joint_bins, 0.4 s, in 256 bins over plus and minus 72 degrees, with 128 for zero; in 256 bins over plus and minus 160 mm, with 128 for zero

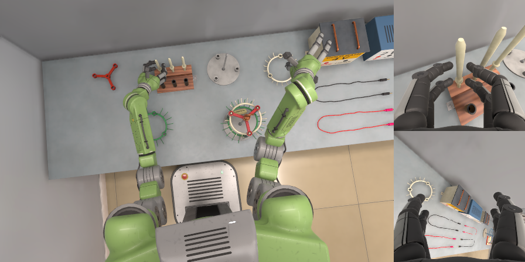R joints 20 5 49 102 38 -131 70, 562 -416 397, 66 -42 -62, 34 -57 75, 126, tips 18 -74 147, 18 74 147, -18 74 147, -18 -74 147. L joints 5 -1 30 74 49 -64 70, 681 145 121, 75 -36 -56, -43 -90 0, 24, tips 18 20 147, 18 -20 147, -18 -20 147, -18 20 147. Torso joints 745. Base. Camera 236 -5 1345, 11 1 -99, -12 -99 -2

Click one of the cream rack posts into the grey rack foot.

128 128 128 128 128 128 128 255 128 128 128 128 128 128 128 128 128 128 128 128 127 131 127 125 126 131 128 50 128 128 128 128 128 128 128 128 128 128 128 128 128 128 128 128
